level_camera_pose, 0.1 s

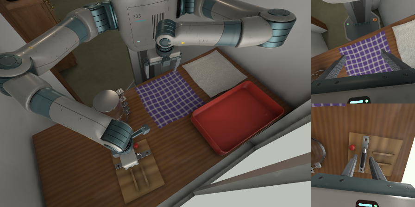R -122 677 153, -1 100 0, 40 0 -92, 44. L 7 596 543, -7 97 22, 96 0 29, 128. Base. Camera 1527, -3 86 52, 100 3 0
R470669288499600500540500408044 L502649386493597522596500529128 B500500500

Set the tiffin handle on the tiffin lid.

R470669288500600500540500408004
